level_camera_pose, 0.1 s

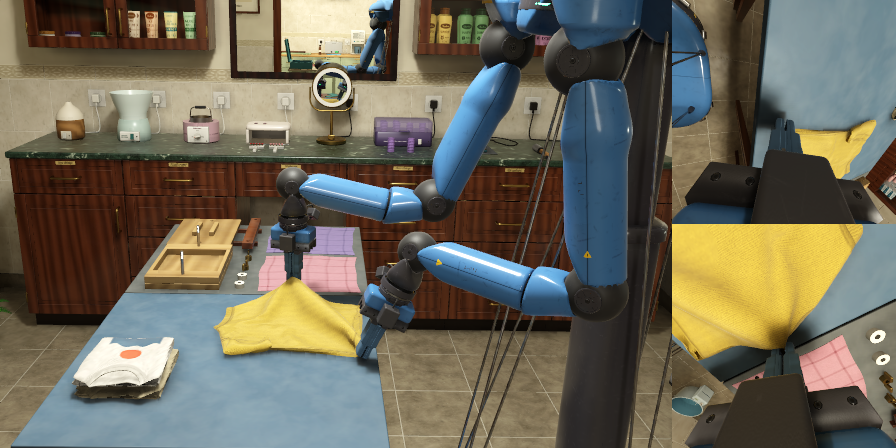R -88 584 1459, 1 100 0, -95 1 32, 6. L 65 618 1170, -42 91 -1, -91 -42 -1, 2. Base. Camera 644, 1 30 95, 100 -2 0
R478646615501600500405501532006 L516654542458591499409458499002 B500500500

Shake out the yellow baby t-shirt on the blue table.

R478644613501600500405501530007 L516654542458591499409458498000
